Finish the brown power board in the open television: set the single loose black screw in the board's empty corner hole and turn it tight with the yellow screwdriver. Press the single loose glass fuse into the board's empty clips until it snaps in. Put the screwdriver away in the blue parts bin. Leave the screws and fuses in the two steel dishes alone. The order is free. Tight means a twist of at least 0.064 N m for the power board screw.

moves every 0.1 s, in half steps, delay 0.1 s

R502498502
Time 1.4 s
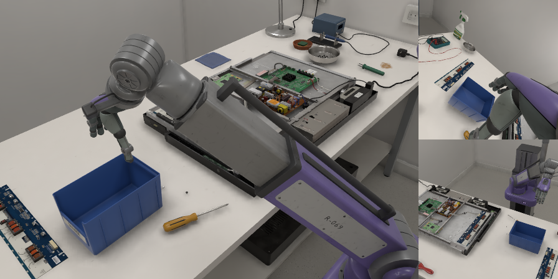C537 R448612398500600500429500571093t515490622i521603619m504605623r487605619l472601598e490579381

Rm500499500
Ri498500500m500485501r500493502l500498501
Ri496500500m500461494r500464501l501481507
Ri495500500m501442477r501441485l504457503
Rm502447465r503437465l509439482
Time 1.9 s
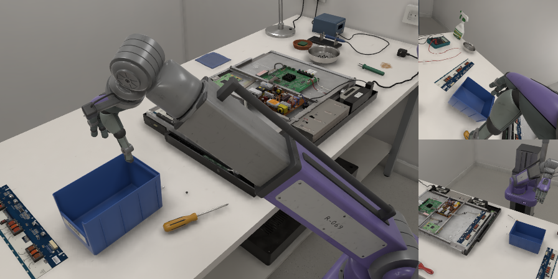C537 R448612398500600500429500571081t515490622i518603619m504569618r487573621l473583605e490579381

Rm502468470r505459461l509450468
Ri499500500r503483471l507472469
Rm501497493r501497490
Rr500499493l502498494
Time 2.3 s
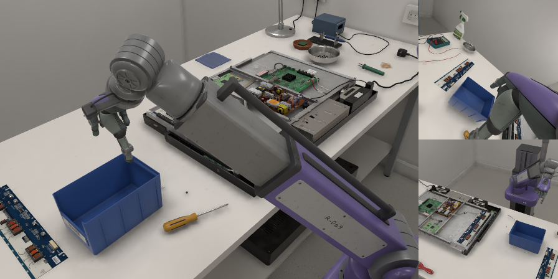C537 R448612398500600500429500571065t515490622i516603619m506537588r491532582l481533573e490579381

R503504514t500504500i500497501l501499497
R503514532498500498500t500508500i500494502
R504526558495498495500t500510500i499491503
R505536581492498493500t500511500i499490503
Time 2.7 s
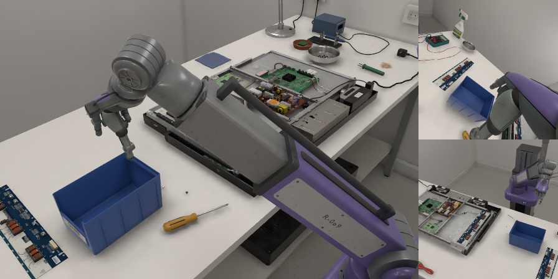C537 R449616404502600498429503570055t515497622i516598620m506537587r491532578l482532570e489581387

R508542594494498493500t500510496i499489497
R510542596495498495500t500512489i500489491
R513542598495498495500t500510487i501489485
R516542597495500495500t501509488i502490486
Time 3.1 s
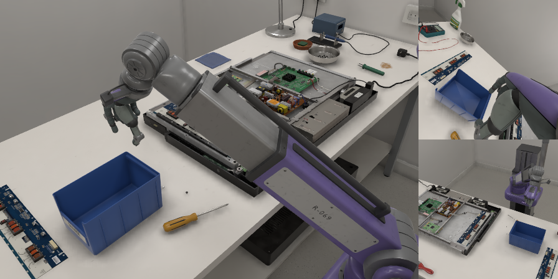C537 R450625425507600493428509569034t515511613i515583614m506537587r491532578l482532570e489588406

R519548590494500493500t501508492i502490491
R522556583494498493500t501509495i501490497
R519568570497498495500t501510497i501490499
R518580555497500497500t501511498i501490499
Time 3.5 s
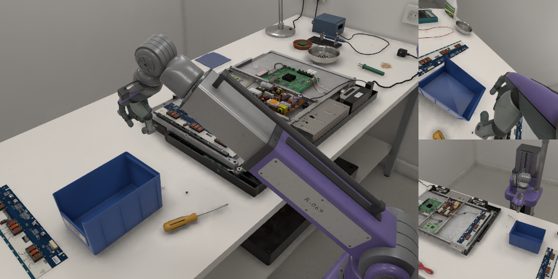C537 R454640443512599489428516567015t517523605i517570605m506537587r491532578l482532570e490597423

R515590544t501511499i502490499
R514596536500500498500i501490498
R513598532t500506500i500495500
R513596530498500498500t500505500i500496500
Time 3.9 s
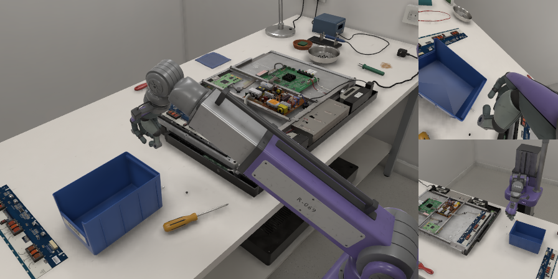C537 R457658450513598488428518567001t518533604i519560604m506537587r491532578l482532570e493615430

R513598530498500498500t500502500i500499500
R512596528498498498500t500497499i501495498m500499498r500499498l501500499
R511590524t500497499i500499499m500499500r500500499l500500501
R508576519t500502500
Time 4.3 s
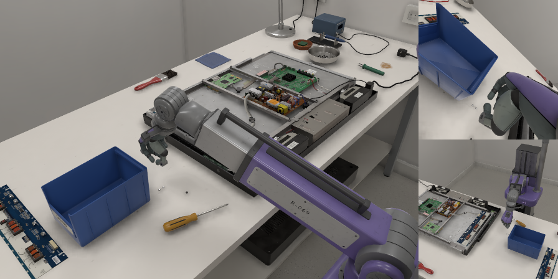C537 R459679456515598486428521566000t517533604i519557603m507536586r491531578l482532570e495632436

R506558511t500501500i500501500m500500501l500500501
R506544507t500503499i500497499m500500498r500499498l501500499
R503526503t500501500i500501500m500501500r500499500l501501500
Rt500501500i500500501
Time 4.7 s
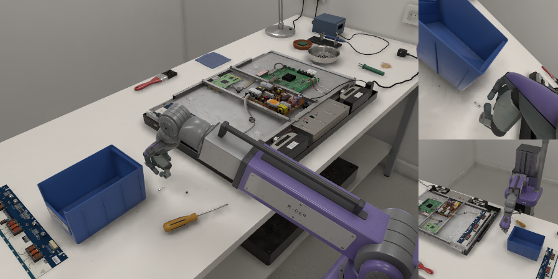C537 R459689458515598486428520566000t517536603i519556603m507536585r491531577l482532570e496641437

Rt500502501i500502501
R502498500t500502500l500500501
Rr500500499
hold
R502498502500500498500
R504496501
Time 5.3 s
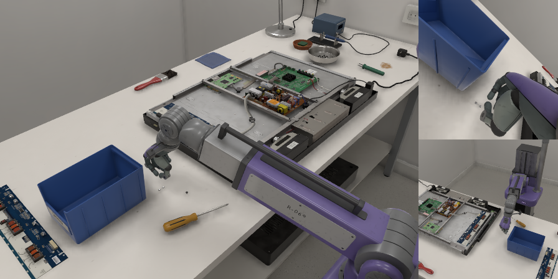C537 R459689458515598486428520566000t517538604i519558604m507537587r491531578l482532570e495641437

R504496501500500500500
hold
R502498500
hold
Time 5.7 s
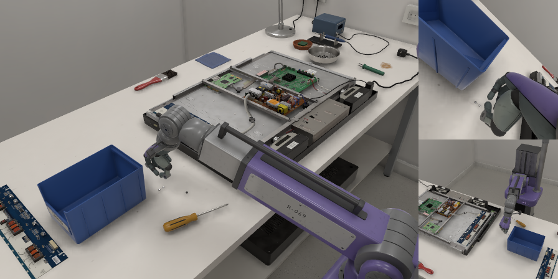C537 R460689458515598486428521566000t517538604i519558604m507537587r491531578l482532570e496641437

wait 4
R502504502
R502514502500502500500
R502522500
R502528500500504500500
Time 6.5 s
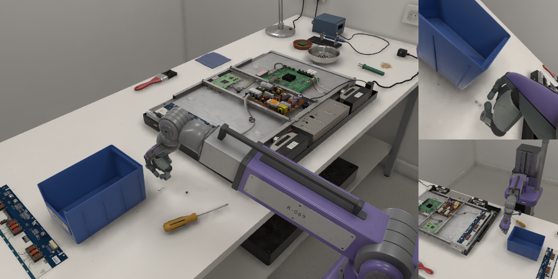C537 R460692458515598486429521567000t517538604i519558604m507537587r491531578l482532570e495643436

R504532499
R504532499500504500500
R502526500
R502516502
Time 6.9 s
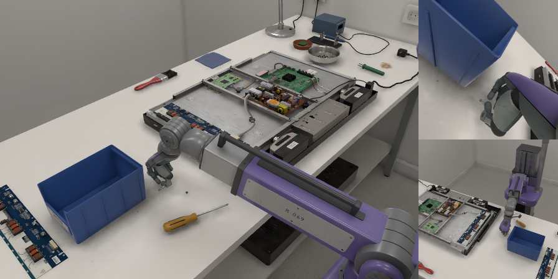C537 R460699458515598485430521569000t517538604i519558604m507537587r491531578l482532570e496649436

R502508502
hold
R502498500
hold
R502498500
R502500500
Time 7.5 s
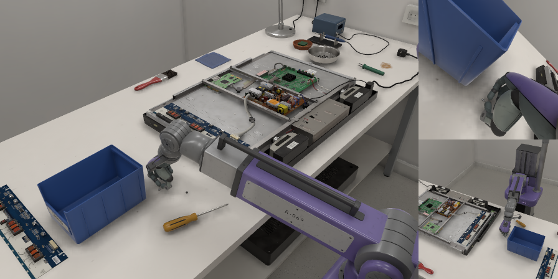C537 R460700458515598485430521569000t517538604i519558604m507537587r491531578l482532570e496650436

R502504500
R502504500
R502504500500500502500
R502504502
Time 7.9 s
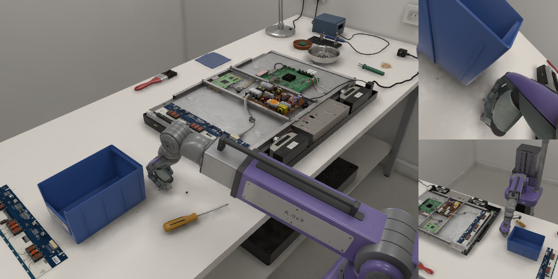C537 R460701458515598486430521569000t517538604i519558604m507537587r491531578l482532570e496651436

R502504502
R502496500i499501501
R502496500
hold
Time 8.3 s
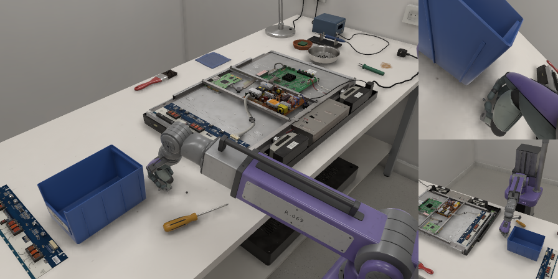C537 R460701458514598486430520569000t517538604i519558604m507537587r491531578l482532570e496651436

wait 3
Rt500503500i500497499
R502500500t500504500i501496499
Rt500504500i501496499
R502500500i500497499
R502502500t500498500i500499500
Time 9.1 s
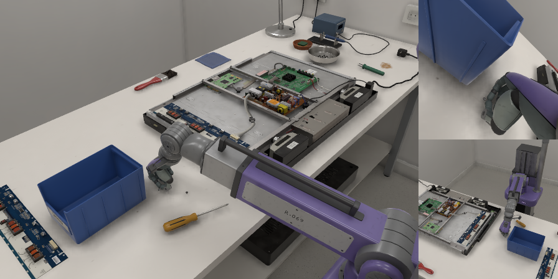C537 R460701458514598486430520569000t517541604i520555603m507537587r491531578l482532570e496651436

Rt500500498i500497498m500499498r500500498l501500499
Rt501501498m500498496r500499496l502499496
Rt501503498i501497498m500498496
R502500502t501504498m500498496r500499496l502499496
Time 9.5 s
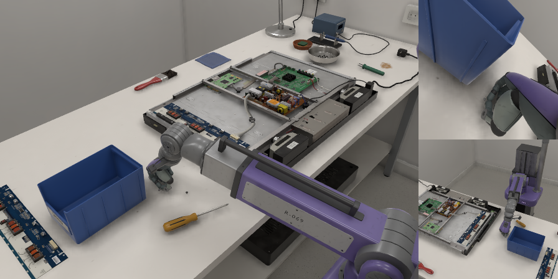C537 R460702458514598486430520569000t518540603i520553602m507535583r491530576l483531567e496651436

Ri501497498m500498496r500499496l501499496
Rt500504498m500498496r500499496l501499496
Rm500499496r500499496l501499496
Rm500499496r500499496l501500496
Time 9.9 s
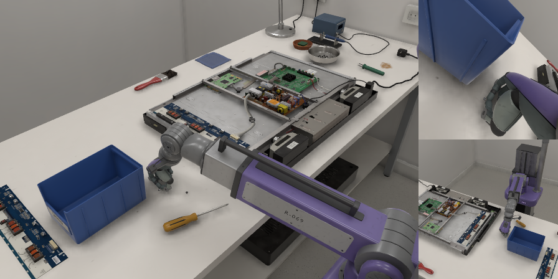C537 R460702458514598486430520569000t518540603i520553602m507533579r492529572l483530563e496651436

R502496500m500499496r500499496
R502488500m500499496r500499496
R502476500m500499496r500499496l500500498
R502460500
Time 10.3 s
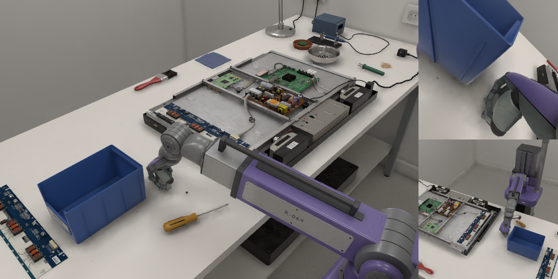C537 R460700458514598486430520569000t518541603i520553602m507532575r492528568l484530559e496649436

R502438500m500500497r500500496l500501499
R502416500
R507400505
R517398515i500496498m500501498r500501498
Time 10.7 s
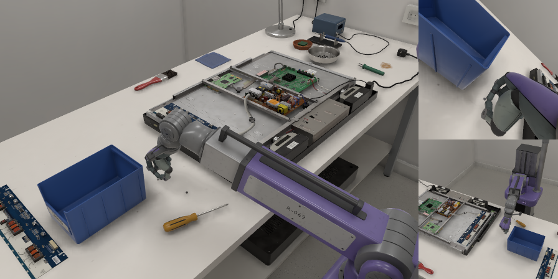C537 R460686458514598486430520569000t518541603i520553602m507532571r492528565l483531557e496636436

R533408530
R553430546498502500500
R568456561
R576478568498500500500
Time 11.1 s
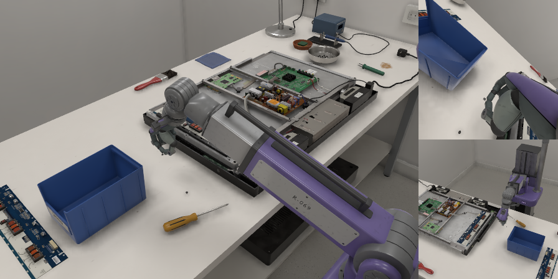C537 R470668467514598485431520569000t518540603i520553602m507533570r492529565l483531557e504623444

R579492571
R579498573498500500500
R579500571
R581500573500502502500
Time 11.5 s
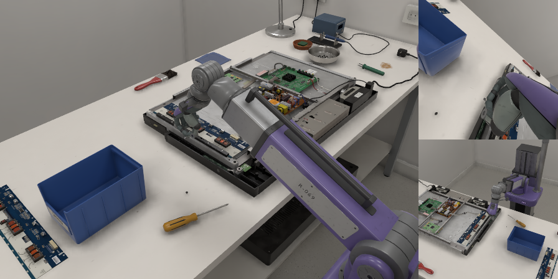C537 R485667480513598483430521569000t518540603i520553602m507533570r492529565l483531557e518623457

R580498571
R579498571500500500500
R579498571498500500500
R578500569
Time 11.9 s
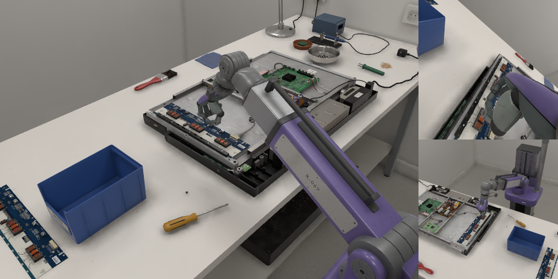C537 R501667496512598483430520569000t518540603i520553602m507533570r492529565l483531557e532623470

R580500571
R578498569500500500500
R579498571
R579498571498502500500
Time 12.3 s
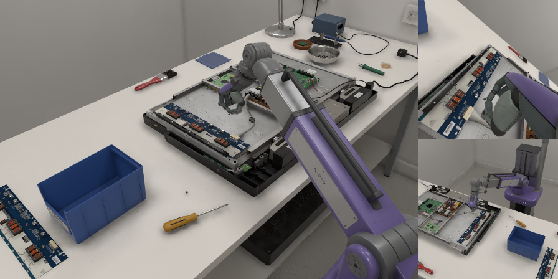C537 R520667513511598482430521569000t518540603i520553602m507533570r492529565l483531557e546622484

R579498571
R578498569500500502500
R578498569500500502500
R579498571
